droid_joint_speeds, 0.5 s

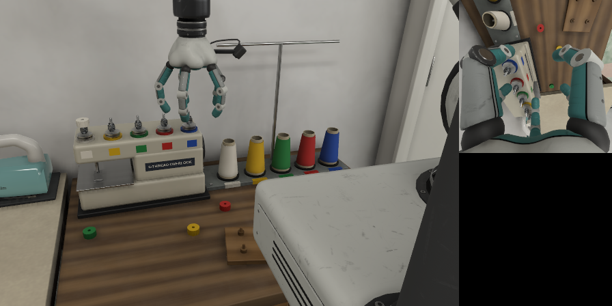R joints -20 33 91 0 55 -97, 609 197 261, 0 0 -100, -44 90 0, 105, tips 0 -65 147, 54 -18 147, 35 48 147, -34 47 147, -54 -17 147. Torso joints 748. Base. Camera -156 340 524, 86 -26 -44, -28 -96 2

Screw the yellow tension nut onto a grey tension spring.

[-0.06, -0.07, 0.25, -0.01, -0.18, -0.18, 0.57, 0.000, 0.028, 0.000, -0.034, 0.010, 0.000, -0.020, -0.028, 0.000, 0.021, -0.028, 0.000, 0.034, 0.010, 0.000, 0.000, 0.000, 0.000, 0.000]
